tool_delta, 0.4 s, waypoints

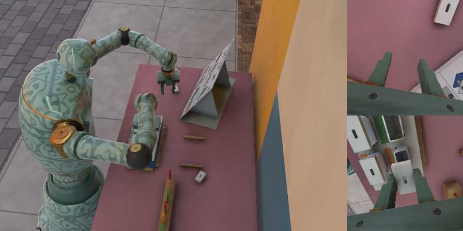R -99 1283 1142, -1 100 0, 99 1 -13, 28. L -14 1347 1518, -1 100 -1, 99 1 14, 44. Base. Camera 2244, 1 71 71, 100 -1 0

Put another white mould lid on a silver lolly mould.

R500499500500500500472 L587557523499501491500
